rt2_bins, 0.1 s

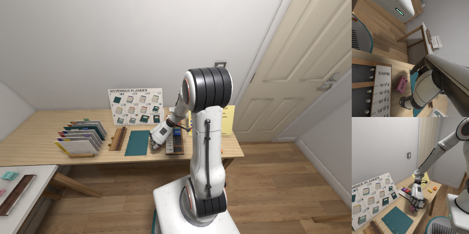R 471 83 54, 35 23 -91, -54 84 0, 60, tips 21 11 177, 21 122 178, 9 62 105, -14 59 89, -30 56 81. Base. Camera 16 127 782, 64 -25 -73, -37 -93 0

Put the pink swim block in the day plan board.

0 128 128 128 128 128 128 143 128 128 128 128 128 128 128 128 128 128 128 128 128 128 129 128 128 128
